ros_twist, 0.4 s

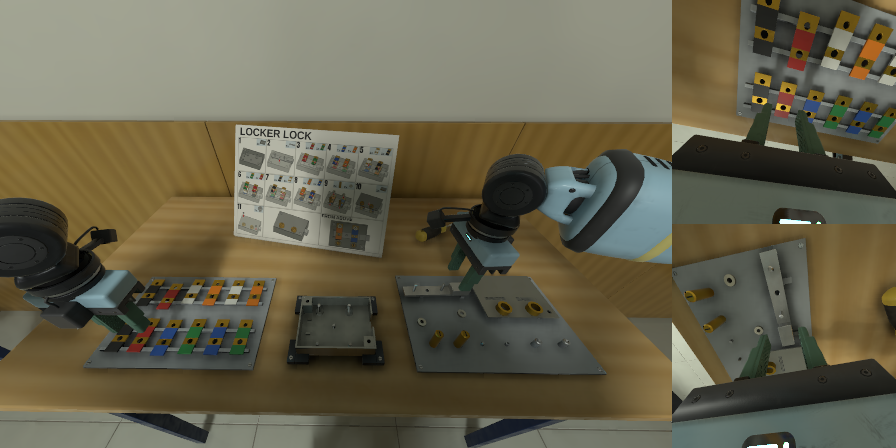R 489 -251 73, 0 0 -100, 100 4 0, 40. L 394 360 61, -1 0 -100, 0 -100 0, 34. Base. Head 0 40. Camera 208 0 444, 77 0 -64, 0 -100 0

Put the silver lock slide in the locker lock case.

right_twist: {linear: {x: 0.000, y: -0.002, z: -0.012}, angular: {x: 0.00, y: 0.00, z: -0.01}}
right_gripper: {position: 0.040}
left_twist: {linear: {x: 0.000, y: 0.000, z: -0.003}, angular: {x: 0.00, y: 0.00, z: 0.00}}
left_gripper: {position: 0.034}
cmd_vel: {linear: {x: 0.000, y: 0.000}, angular: {z: 0.000}}
head: {pan: 0.00, tilt: 0.00}
